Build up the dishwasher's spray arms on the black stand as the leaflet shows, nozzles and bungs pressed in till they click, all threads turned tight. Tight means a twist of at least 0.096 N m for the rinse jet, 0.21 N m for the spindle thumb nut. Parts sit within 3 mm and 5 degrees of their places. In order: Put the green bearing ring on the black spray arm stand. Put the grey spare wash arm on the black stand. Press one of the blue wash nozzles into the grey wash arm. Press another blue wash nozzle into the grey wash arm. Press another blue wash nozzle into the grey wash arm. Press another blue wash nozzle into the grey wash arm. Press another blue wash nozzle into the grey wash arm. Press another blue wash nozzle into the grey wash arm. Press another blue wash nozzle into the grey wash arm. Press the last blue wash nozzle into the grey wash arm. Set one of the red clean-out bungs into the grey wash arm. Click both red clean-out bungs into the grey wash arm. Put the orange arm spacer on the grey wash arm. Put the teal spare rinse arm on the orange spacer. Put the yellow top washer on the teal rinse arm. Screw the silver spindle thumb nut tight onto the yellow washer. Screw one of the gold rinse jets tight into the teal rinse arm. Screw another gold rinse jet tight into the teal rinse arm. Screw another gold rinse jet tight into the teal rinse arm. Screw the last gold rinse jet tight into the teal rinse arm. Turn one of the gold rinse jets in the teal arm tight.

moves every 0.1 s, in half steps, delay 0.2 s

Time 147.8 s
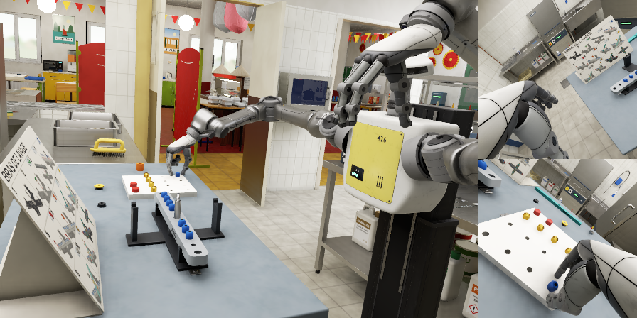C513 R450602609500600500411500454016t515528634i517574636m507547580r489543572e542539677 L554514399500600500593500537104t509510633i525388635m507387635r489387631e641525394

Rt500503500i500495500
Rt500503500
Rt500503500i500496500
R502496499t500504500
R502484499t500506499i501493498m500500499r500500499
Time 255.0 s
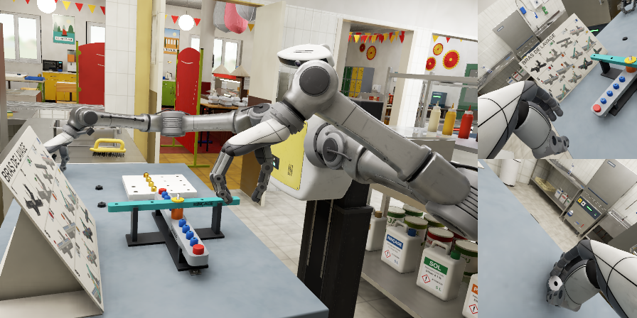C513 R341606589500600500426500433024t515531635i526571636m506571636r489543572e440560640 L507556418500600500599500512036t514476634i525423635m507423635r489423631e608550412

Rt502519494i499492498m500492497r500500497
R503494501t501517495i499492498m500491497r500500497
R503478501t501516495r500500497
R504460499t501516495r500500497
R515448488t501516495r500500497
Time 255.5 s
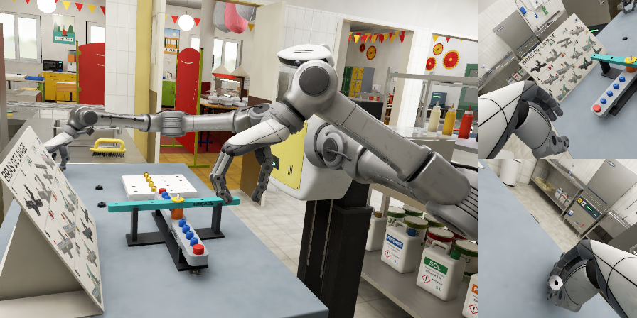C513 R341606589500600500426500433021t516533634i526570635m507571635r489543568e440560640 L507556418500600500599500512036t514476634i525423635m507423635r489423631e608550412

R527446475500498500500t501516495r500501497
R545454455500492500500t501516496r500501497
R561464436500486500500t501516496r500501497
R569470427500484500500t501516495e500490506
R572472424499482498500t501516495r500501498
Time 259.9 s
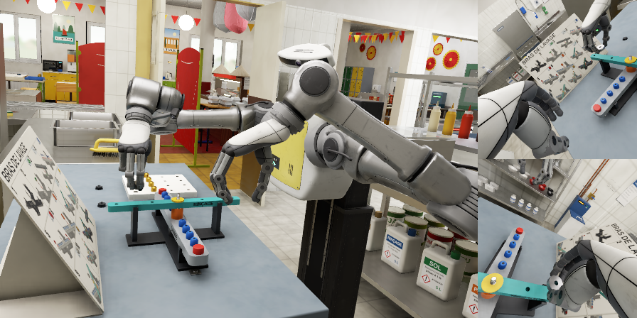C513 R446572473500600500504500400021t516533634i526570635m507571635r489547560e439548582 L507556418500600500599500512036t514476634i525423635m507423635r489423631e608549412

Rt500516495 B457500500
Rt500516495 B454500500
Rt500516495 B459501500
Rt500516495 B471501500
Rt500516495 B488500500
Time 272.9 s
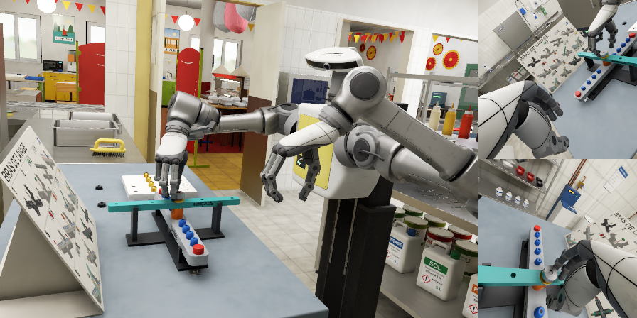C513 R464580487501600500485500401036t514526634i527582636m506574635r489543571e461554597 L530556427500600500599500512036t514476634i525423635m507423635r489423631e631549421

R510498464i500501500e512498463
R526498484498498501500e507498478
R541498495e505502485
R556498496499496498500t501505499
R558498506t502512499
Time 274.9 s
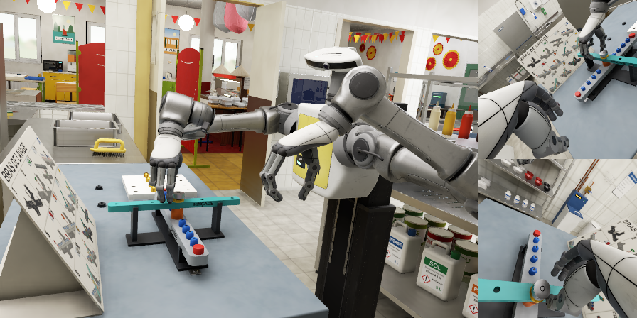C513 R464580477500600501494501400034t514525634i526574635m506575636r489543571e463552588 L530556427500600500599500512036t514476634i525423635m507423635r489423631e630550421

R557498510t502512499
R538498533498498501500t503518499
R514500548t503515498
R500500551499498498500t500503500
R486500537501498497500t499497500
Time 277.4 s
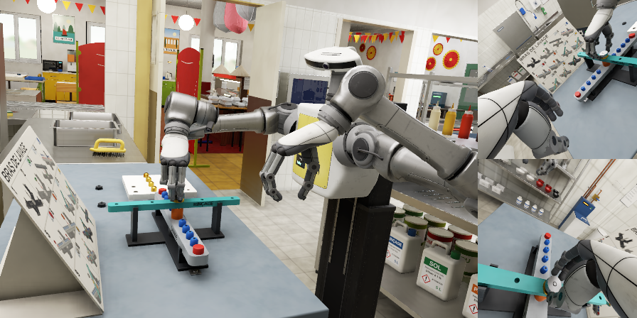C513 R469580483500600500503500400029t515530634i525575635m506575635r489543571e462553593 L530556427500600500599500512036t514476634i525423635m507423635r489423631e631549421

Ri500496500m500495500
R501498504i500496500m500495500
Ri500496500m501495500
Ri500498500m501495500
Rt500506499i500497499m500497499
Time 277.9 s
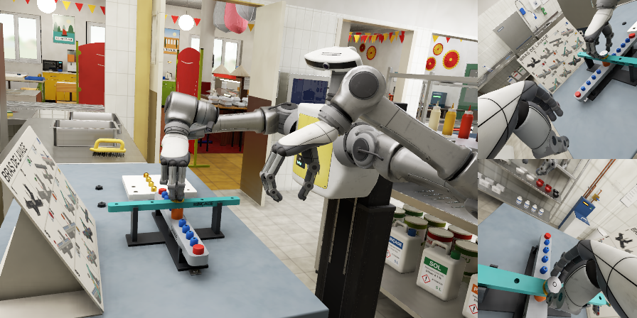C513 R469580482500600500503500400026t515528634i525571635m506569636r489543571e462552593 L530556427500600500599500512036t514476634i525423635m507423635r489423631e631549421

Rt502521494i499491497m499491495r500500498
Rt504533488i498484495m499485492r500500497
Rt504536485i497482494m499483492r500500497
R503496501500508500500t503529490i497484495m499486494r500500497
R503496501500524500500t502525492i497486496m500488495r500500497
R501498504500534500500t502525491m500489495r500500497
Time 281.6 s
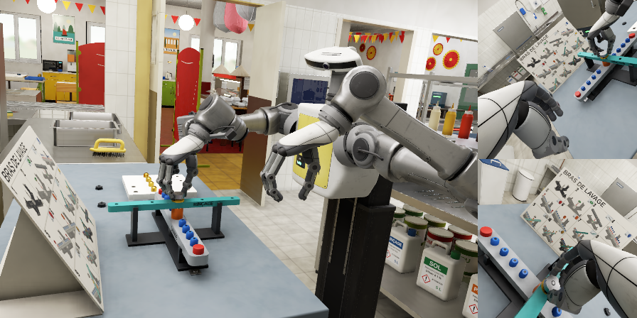C513 R468580484500600500419500441017t516532634i527569635m506561634r489547560e466554582 L530556427500600500599500512036t514476634i525423635m507423635r489423631e631550421

Rt503535485
Rt503535485
R501498502500500500500t503535484i495479491m501493497
Rt503535484m501494497
Rt503535485i495478491
Rt503534485
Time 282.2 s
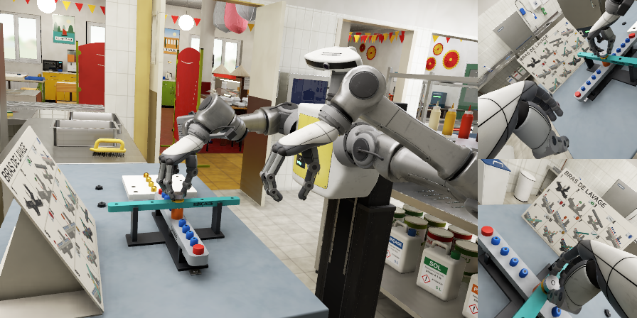C513 R468580484499600500420500439016t516533633i527569635m506560633r489547560e466554583 L530556427500600500599500512036t514476634i525423635m507423635r489423631e631549421

R501498502t503534485m499494497
R502498499500506500500t501518495i497489497m500497499
R505498496500510500500t500500501i499500500m501500500
R506498493499510498500t500500499i500501500m500501500
Rt500501499m500501500
R507498495500502500500t500501499i500501500
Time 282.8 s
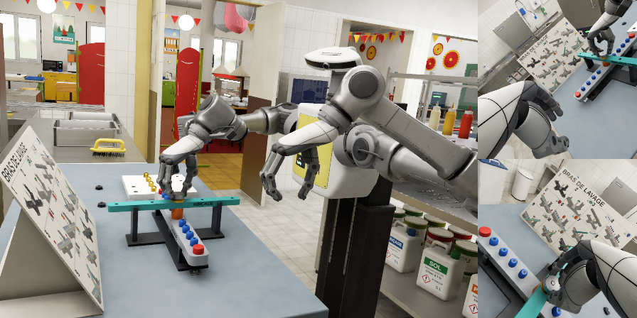C513 R468580484500600500418500443019t515530634i528570635m507561634r489547560e466554582 L530556427500600500599500512036t514476634i525423635m507423635r489423631e631549421

Ri500502500m500502500
R507488497t500499499i500505500m501507500
R506472498t500498500i499504500m501512501r500498505
R502458506t500499500i498502500m501512501
R494456519t500500501i498499500m500507501r500499506
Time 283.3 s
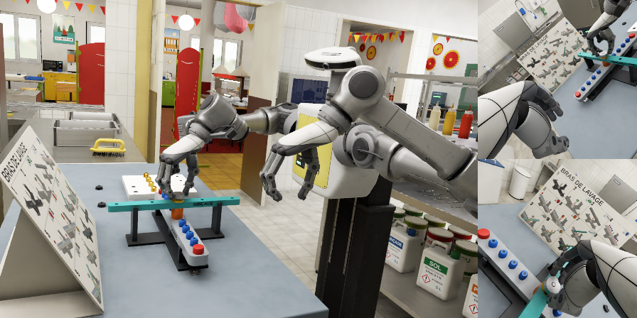C513 R469578483500600500417500444027t515527633i528574635m507568634r489547560e467553581 L530556427500600500599500512036t514476634i525423635m507423635r489423631e631550421

R485466540m499501501r500499506
R476482562m499498500
R470500580500498500500r500499503
R465508590e475514582
R463512595e478516594
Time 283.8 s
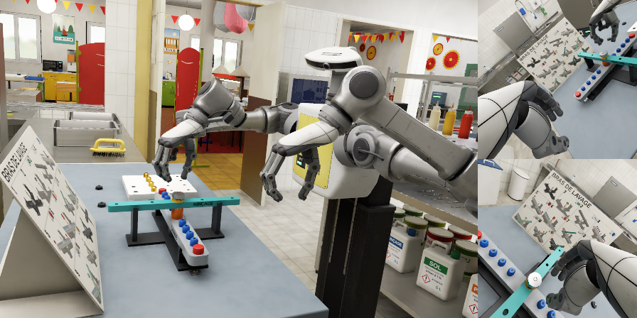C513 R465571493500600500417500444031t515527634i526574635m507575635r489544570e464550587 L530556427500600500599500512036t514476634i525423635m507423635r489423631e631549421

R464516597502498499500r500500501e483518596
R464520597
R464522597502498499500
R463524595
R465526594500498500500
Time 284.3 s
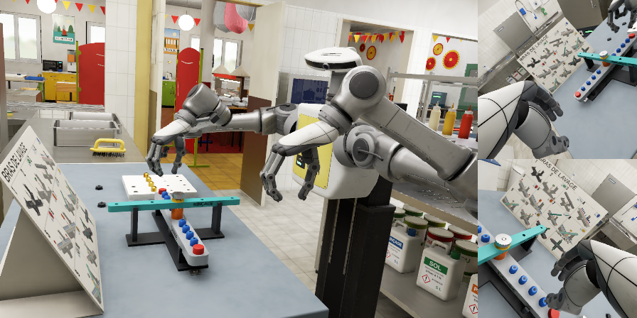C513 R455575518500600500418499442031t515527634i526574635m507574635r489544571e458555613 L530556427500600500599500512036t514476634i525423635m507423635r489423631e631550421

R466528592
R464530593502498499500
R464530593
R466532592500498500500
R470538580e531510582
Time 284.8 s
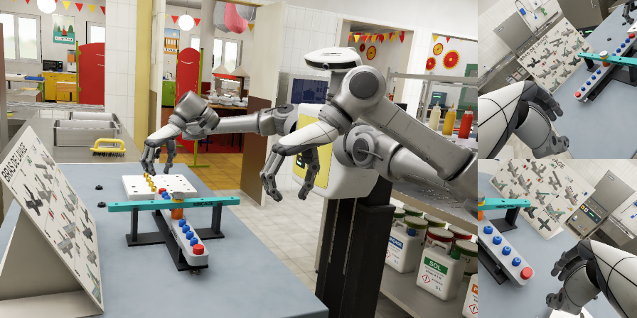C513 R444583543500600500419500441031t515527634i526574635m507574635r489544571e461562641 L530556427500600500599500512036t514476634i525423635m507423635r489423631e631550421

R478544562
R487550539
R494554519
R497548510502500499500
R501534504
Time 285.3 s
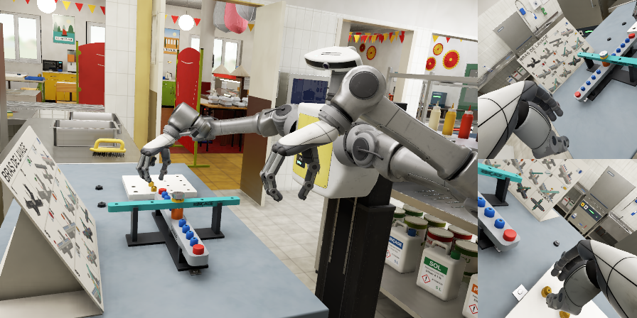C513 R438595560500600500420500440031t515527634i526574635m507574635r489544571e469566661 L530556427500600500599500512036t514476634i525423635m507423635r489423631e631550421

R503518501
hold
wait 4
R501500502
hold
hold
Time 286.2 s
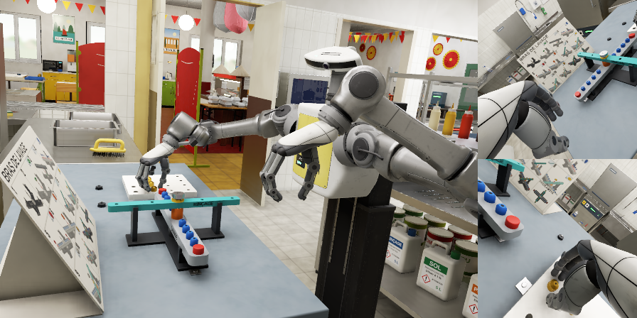C513 R438602560500600501420500440031t515527634i526574635m507574635r489544571e471570662 L530556427500600500599500512036t514476634i525423635m507423635r489423631e631550421

R503498501
hold
Rt500502500i500499500m500499500
Rt501505500i500495500m500496500
Rt501505500
Rt501505500i500495500m500496500
Rt501504500i500495500m500496500
Rt501504500i500495500m500496500
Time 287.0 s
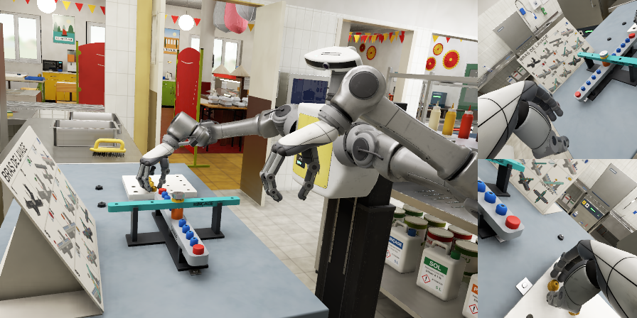C513 R438602560500600501420500440023t515531634i526570635m507571635r489544571e471571662 L530556427500600500599500512036t514476634i525423635m507423635r489423631e631550421

Rt501504500i500495500m500496500
Rt500499500i500499500m500496501
Rt500499500m500496501
Rm500495500
Rt501505499i500497499m500499499
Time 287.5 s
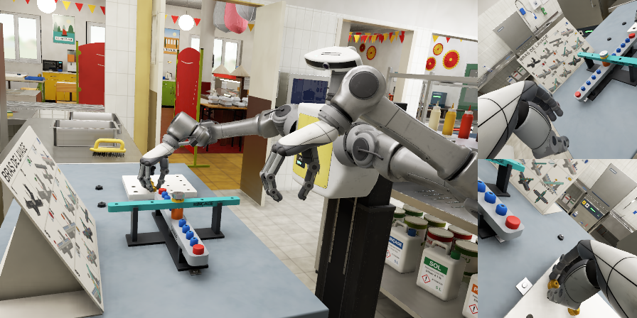C513 R438602560500600501420500440014t516535635i526565636m506565635r489544571e471571662 L530556427500600500599500512036t514476634i525423635m507423635r489423631e631550421

Rt501511497i499495499m500497498r500500498
Rt502515496i499493498m500496497r500500497
Rt501513496m500495497r500500497
R501496502t501512497r500500497
R501484502t501512497i498493498r500500497
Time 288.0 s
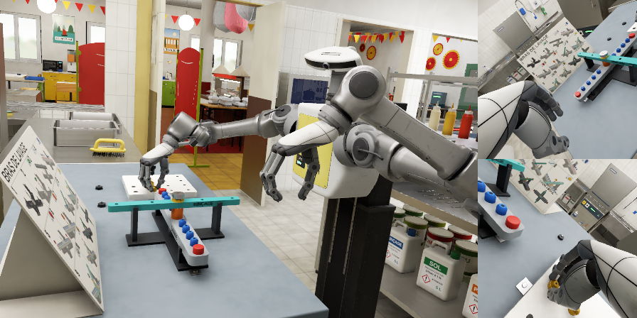C513 R438602560500600501420500440011t516536634i526564636m507563635r489544570e471571662 L530556427500600500599500512036t514476634i525423635m507423635r489423631e631550421

R503470501t501512496r500500497
R507454495t501512496r500500497
R515442488498496501500t501512496r500501497
R532444473500486500500t501512496m500495498r500501497
R550452456500474500500t501512496r500501497
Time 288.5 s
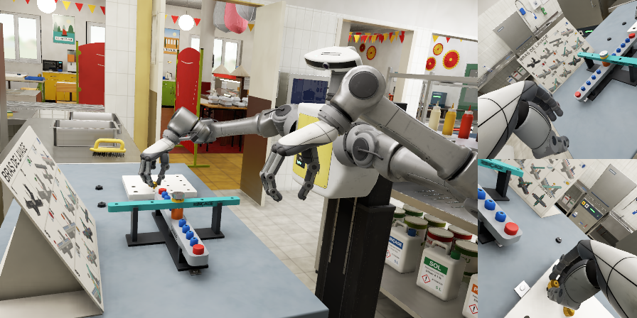C513 R439596559500600500420500440011t516536634i526564636m507563635r489544565e469567661 L530556427500600500599500512036t514476634i525423635m507423635r489423631e631550421

R560458443500466500500t501512496i499492497
R563462440500464500500t501513496i499491497m499494498r500501499
R567464439499464498500t501515496m499493498r499502499
R567466440499464498500t501517495i498491497m499493497
R565470441499464498500t501517495m500493497
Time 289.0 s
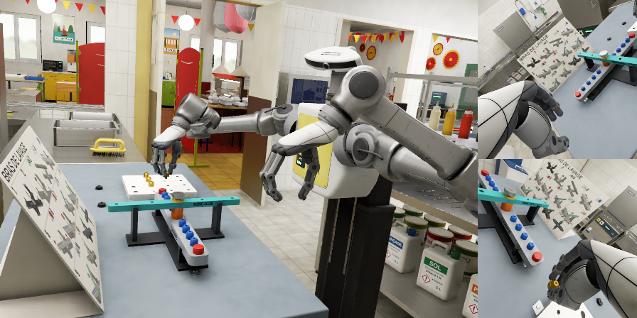C513 R452584546499600501437500422011t516536634i526563636m507563635r489545561e464562651 L530556427500600500599500512036t514476634i525423635m507423635r489423631e631550421

R565472439497464499500t501517495
R565474439497462499500t501516495i498490497
R567474440500462500500t501516494i498490496
R567478440500464500500t501516494
R567480439497464499500t501514496i498491497m500494498
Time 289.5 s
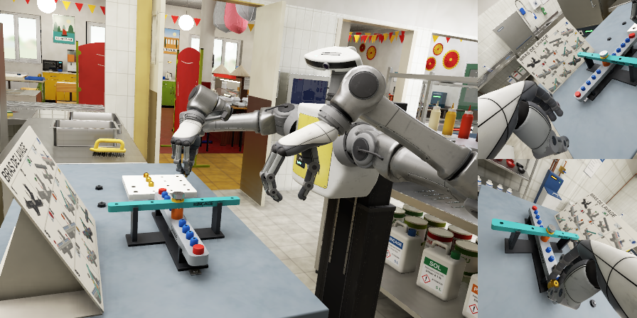C513 R470576529500600500468500405010t516537634i526564636m507562635r488547560e459558634 L530556427500600500599500512036t514476634i525423635m507423635r489423631e631549421

R565482439497464499500t501516495m500494497
R565482441499464498500t501517495i498490497m500493497
R565484441499464498500t501517494
R565488441497464499500t501517494
R559496446498468501500t501517494
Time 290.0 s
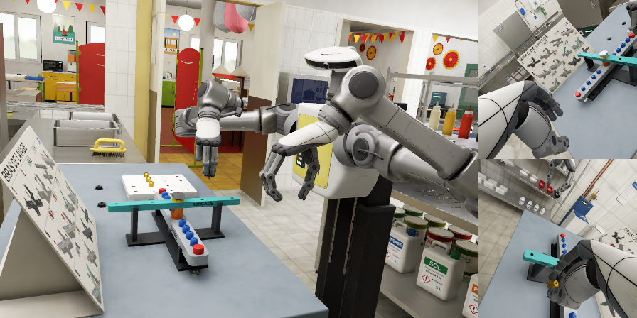C513 R488571511500600501502501400010t516537634i526563636m507563635r488547560e458553613 L530556427500600500599500512036t514476634i525423635m507423635r489423631e631549421

R550504456498474501500t501516494i497490496
R534520472497484499500t501516495
R520534486499494498500t501516495
R509534496t501514496i498491497m499495497
R504524500498500501500t501512497i499493498m499496498
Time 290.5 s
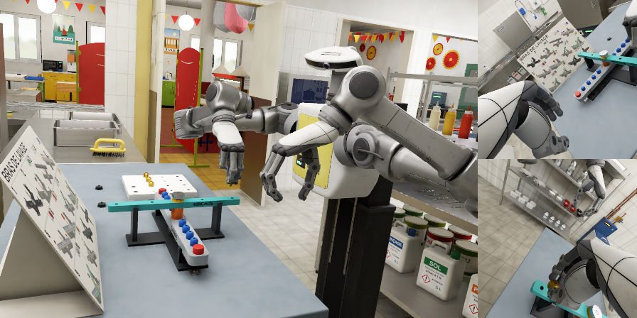C513 R502572497500600501529501404010t516536634i526563636m507562635r488547560e461553597 L530556427500600500599500512036t514476634i525423635m507423635r489423631e631549421

R503512501t501512496
Rt501512496
Rt501512496i498492497
Rt500511497
R500498504t500511497
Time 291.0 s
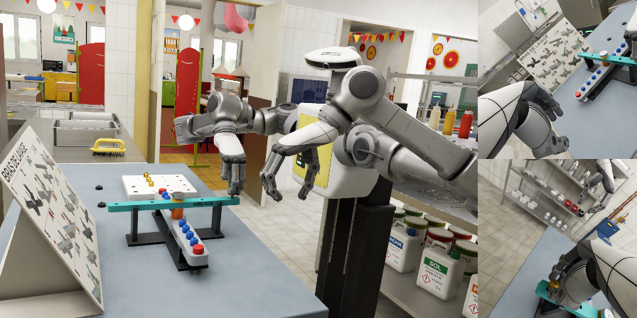C513 R503578496500600500529500404011t516536634i526564636m506563635r488547560e462557596 L530556427500600500599500512036t514476634i525423635m507423635r489423631e631549421

Rt500512496
Rt501512496
R500498504t500512496
Rt500512497
R501498504t500512497
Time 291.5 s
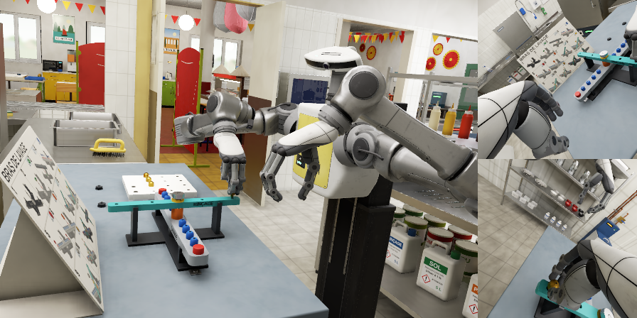C513 R503578496500600500529500404011t516536634i526563636m506563635r488547560e462557596 L530556427500600500599500512036t514476634i525423635m507423635r489423631e631549421

Rt500512497
Rt500512496
R501500504t500512496
R503502503t500512496
R503506501t500512497
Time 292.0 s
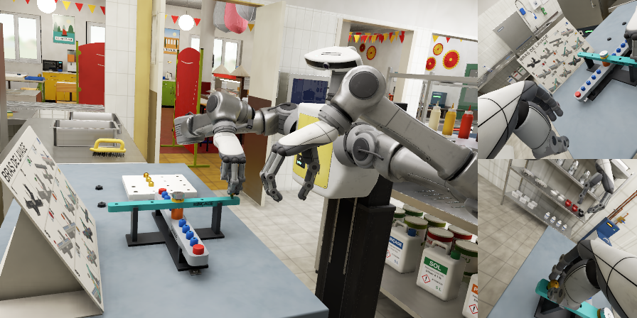C513 R503578497500600500529500404011t516536634i526563636m506562635r488547560e462557597 L530556427500600500599500512036t514476634i525423635m507423635r489423631e631549421

R501508502t500512497
R501508502t500512497
R501506504t500512496
R499504503500508500500t500512496
R499504503500522500500t500514496i498491497
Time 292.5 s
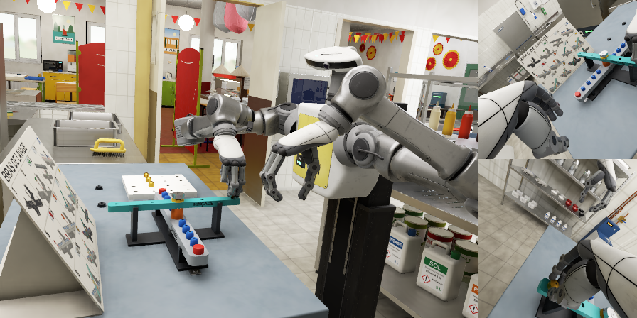C513 R503580497500600500529500404011t516536634i526563636m506562635r488547560e462559597 L530556427500600500599500512036t514476634i525423635m507423635r489423631e631549421

R499502503500530500500t500515495m500495498
R497502503500534500500t501517495i498490497
R499504503500536500500t501517494i498490496
R499504503500536500500t500517495
R499502503500534500500t500517494
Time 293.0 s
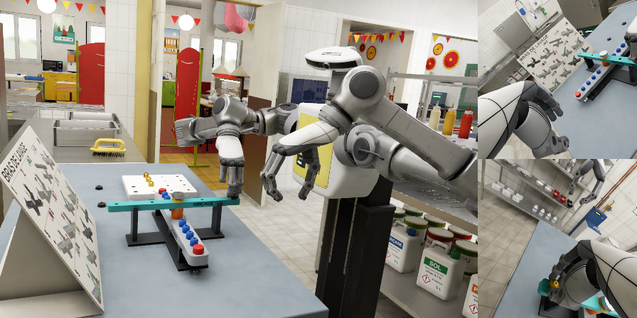C513 R503580497500600500510500400010t516536634i526563636m506562635r488547560e462559596 L530556427500600500599500512036t514476634i525423635m507423635r489423631e631549421

R499502503501534502500t500517495
R499502503501528502500t500517495
Rt500517494
Rt500517494
Rt500517494
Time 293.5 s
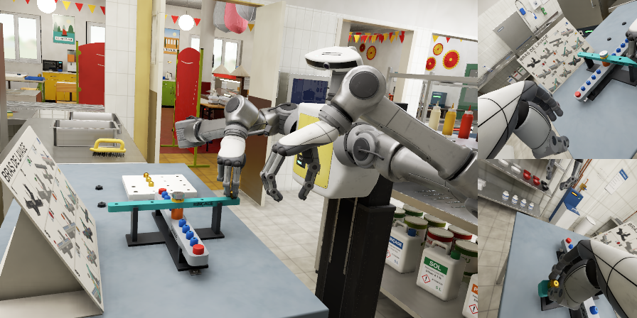C513 R503580497500600500479500402010t516536634i527563635m506562635r488547560e463560593 L530556427500600500599500512036t514476634i525423635m507423635r489423631e631549421

Rt500517494
R501498502500500500500t500517494
Rt500517494
Rt500517494
Rt500517494
R501498504t500517495
Rt500517495
R501498502t500516495i497489496
Rt500516494
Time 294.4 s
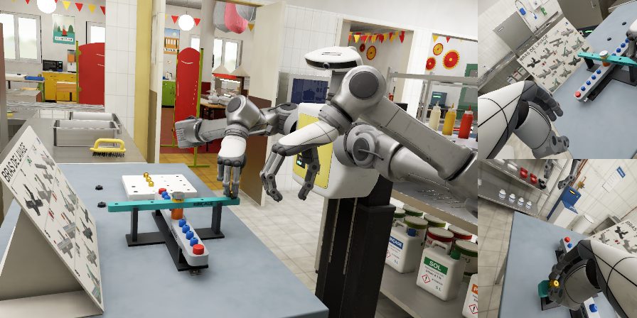C513 R503580497500600500478500402010t516537634i527563635m506562635r488547560e463560593 L530556427500600500599500512036t514476634i525423635m507423635r489423631e631549421

Rt500512497i498493498m500497499
R499502503t500504499i500498499m500499499
R499504503500502500500t500499500i501500500m500501500
Ri500501500
R505502502m500501500
R528500500t500499500i499501500m500501500
R546498502t500497500i500503500m500504500
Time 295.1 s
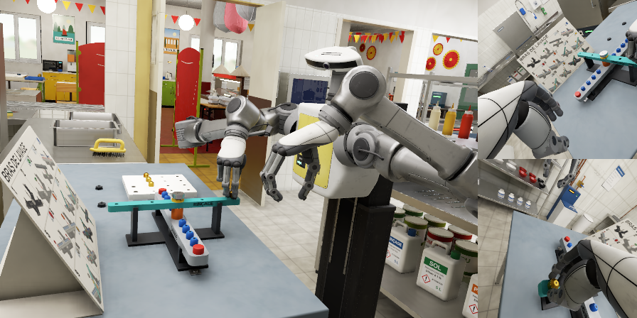C513 R503581497500600500477500403013t516534634i527565635m506563635r488547560e463560593 L530556427500600500599500512036t514476634i525423635m507423635r489423631e631549421

R539498513t499496500i500504500m500503500
R514496527500498500500t500498500m500502499
R479498525
R454498519500498500500m500498499
R438500517500498500500m498493498
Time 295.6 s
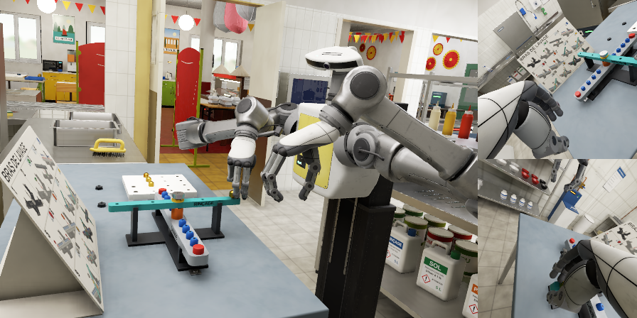C513 R510581499500600500478500402023t515531634i527568635m507573636r488547560e464560591 L530556427500600500599500512036t514476634i525423635m507423635r489423631e631549421

R441502514m498487497
R463502493501500502500m499490497
R491500469i497489498m500498500
R502498459500498500500i499496499m500503501r500499502
R504498464i499500500r501497506
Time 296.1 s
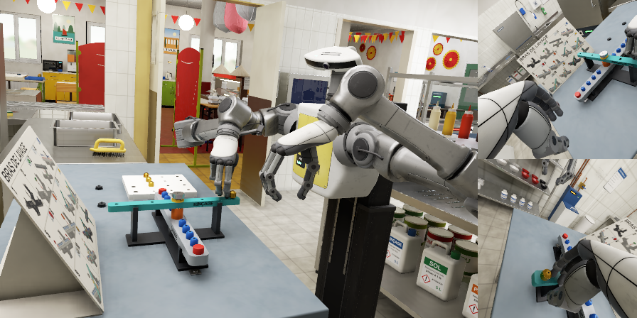C513 R498581499500600500480500402020t515531634i527570636m506566634r488547560e462561598 L529556427501600500599499512036t514476634i525423635m507423635r489423631e630549421

R518498480500498500500i500502500m501503500r501497507
R534496494498498501500r500498507
R542498497498496501500i500501500
R553498499t501504499r500500502
R549498516500498500500t502511498
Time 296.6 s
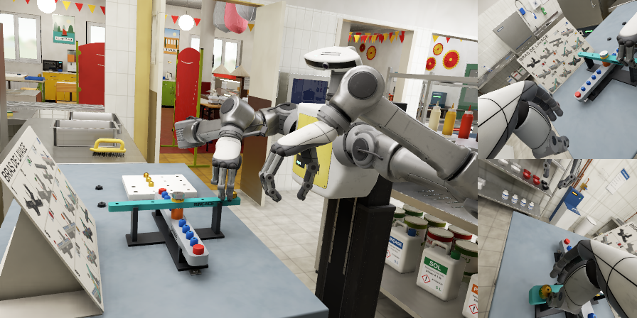C513 R501581492500600500482500402029t514525635i526569635m507570635r489543569e464559591 L529556427501600500599499512036t514476634i525423635m507423635r489423631e630549421

R532498535t502513498
R514500542500498500500t501504499
R499500537t500500501r500500501
R475498524499498498500
R454498515t500498500r500500501
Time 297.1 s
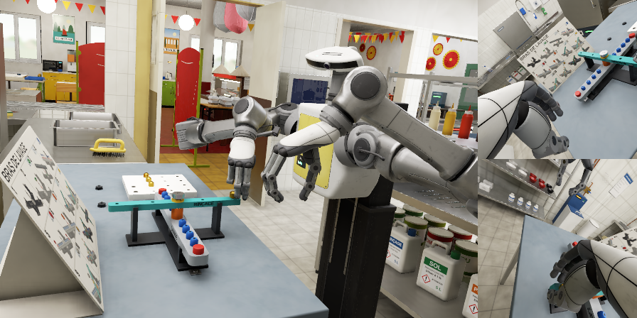C513 R510581498499600500485500401020t516534634i526570635m507570635r489544570e464560591 L530556427500600500599500512036t514476634i525423635m507423635r489423631e631549421

R438500512503498501500t500499500m498494499
R443502509m498488498
R464502490500500500500m499492498
R494500468500498500500i497490499m500499500
R506498459i499497500
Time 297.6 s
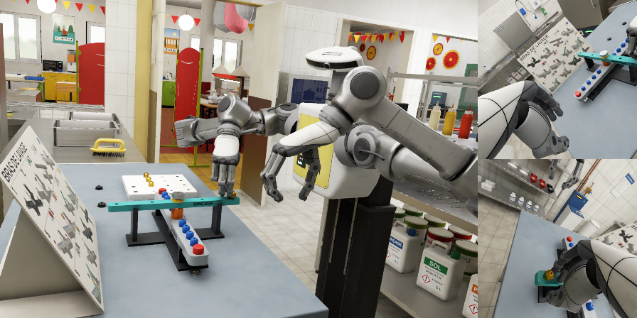C513 R499581500500600500488500401024t515531634i527574636m507569635r489544571e461560599 L530556427500600500599500512036t514476634i525423635m507423635r489423631e631549421

R508498465500498500500i500499500m500502501
R519498482498498501500i501501500m500501500
R533496496498498501500m500501500
R542498499i500501500
R553498504499496498500t501504499
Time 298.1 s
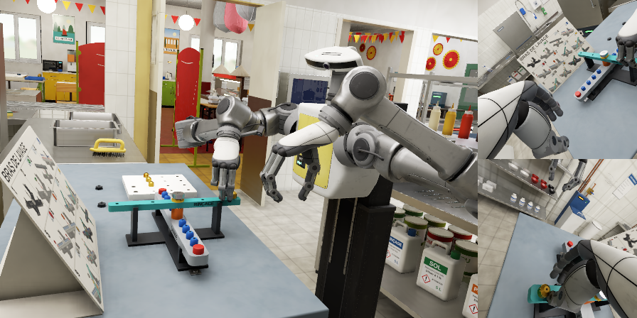C513 R500581492500600501489501401023t515530635i526569636m507569635r489544571e463560592 L530556427500600500599500512036t514476634i525423635m507423635r489423631e631549421

R548498520t502511498
R529498538498498501500t502513498
R510500543t501504499
R494500536500498500500t500499500
R474498523
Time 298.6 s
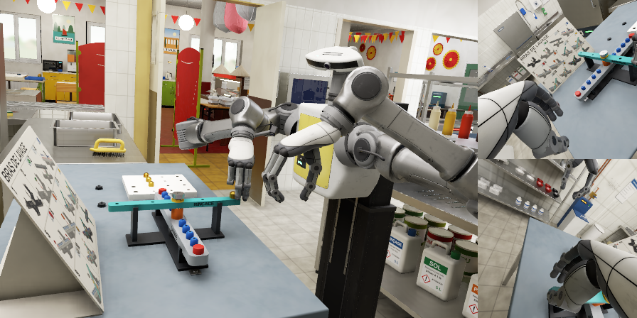C513 R510581496500600500492500400021t516532634i526570635m507570635r489544571e464560591 L531556426500600500599500512036t514476634i525423635m507423635r489423631e631550421

R455498511502498499500
R438500506502498499500m498493498
R440502505m498488497
R465502487501500502500
R496500467i498490498m500499500
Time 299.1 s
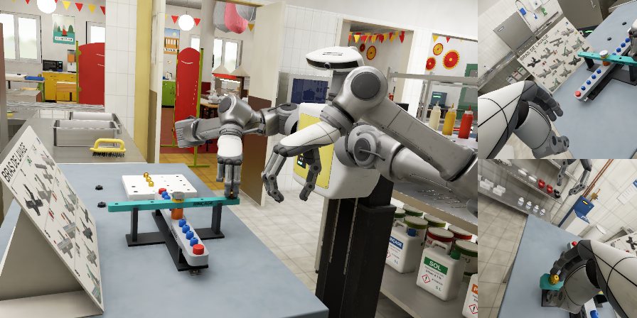C513 R501580500500600500496500400027t515532634i528578637m507571636r489544571e462561599 L530556427500600500599500512036t514476634i525423635m507423635r489423631e631549421

R510496460500498500500i499497499m500502500
R511496466i500501500r500500501
R521498481498498501500i500501500
R533498498498496501500
R542498503
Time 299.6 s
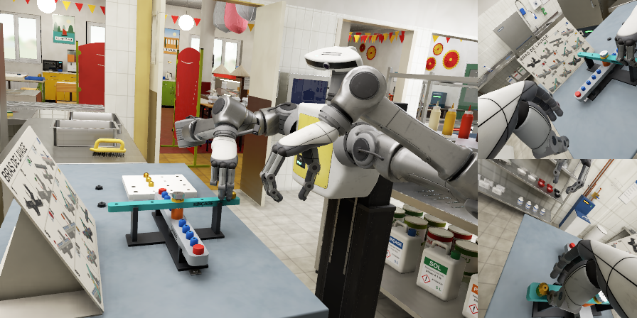C513 R500581492501600501497501400022t515532634i525569635m506570635r489544571e463559593 L530556427500600500599500512036t514476634i525423635m507423635r489423631e631549421

R552498508
R548498525500498500500t502511499
R529498538t502513499
R507500542500498500500t501504499
R493500537499496498500t500499500
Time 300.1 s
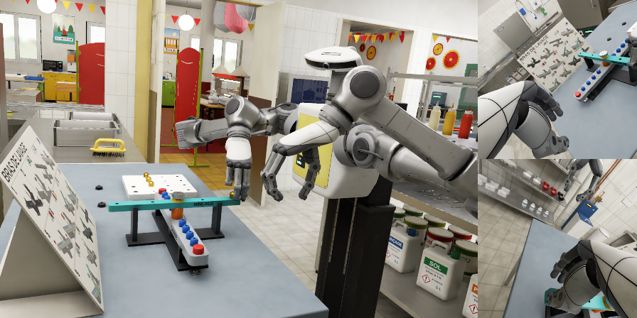C513 R509581495500600500499500400022t515531634i525569635m506570635r489544572e464560591 L530556427500600500599500512036t514476634i525423635m507423635r489423631e631550421

R472498521
R453498507500498500500
R437500502m499493498
R440502505502500499500m499488497
R458502507m500493498
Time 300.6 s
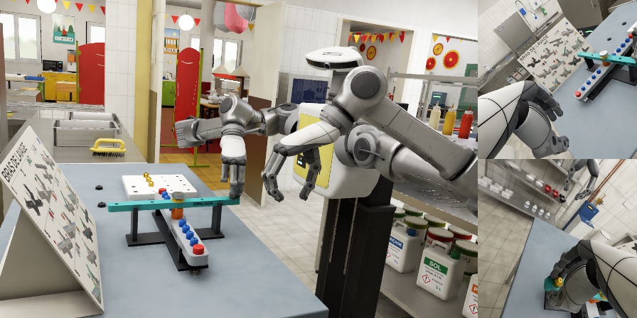C513 R504580500500600499503499400026t516532634i526572635m507577637r489544572e462561598 L530556427500600500599500512036t514476634i525423635m507423635r489423631e631549421

Ri498490498m500499500
Ri500497500m500502501
Ri500500501
hold
Ri500501500
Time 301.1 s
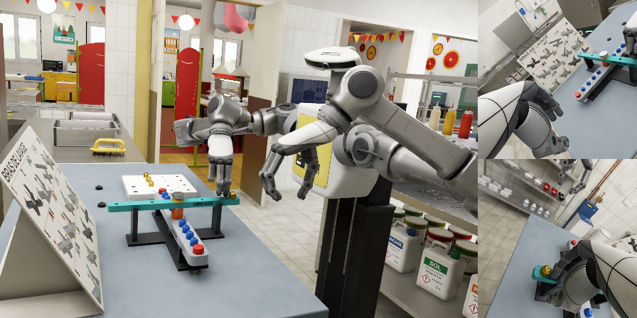C513 R497581501500600500502500400021t515532634i525568635m507569635r489544572e461560602 L530556427500600500599500512036t514476634i525423635m507423635r489423631e630549421

hold
R501500502
hold
R503498501
hold
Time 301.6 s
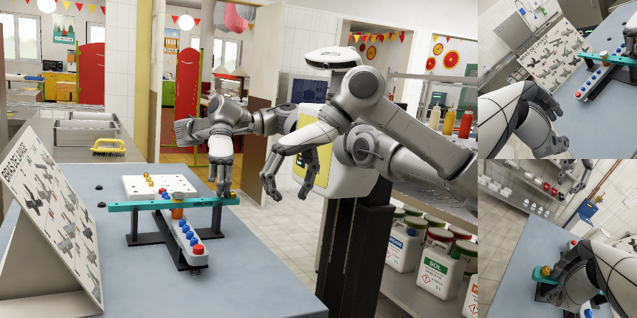C513 R497581501500600500502500400021t515532634i525569635m507569635r489544572e461560602 L530556427500600500599500512036t514476634i525423635m507423635r489423631e631549421

hold
R505498492498498501500
R513498472
R515498460500498500500
R509498462500498500500
R515498477500498500500
